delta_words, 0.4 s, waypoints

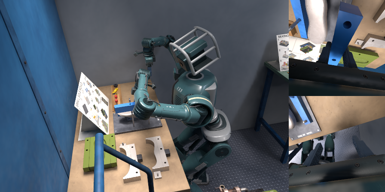R -27 771 1460, 0 100 0, -7 0 100, 78. L -122 830 1155, -32 95 -5, 16 1 -99, 30. Base. Camera 1818, -5 55 83, 100 8 0

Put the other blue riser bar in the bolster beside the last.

R near 1 L right 3 down 3 away 6 tipaway 0 close 30 B500500500
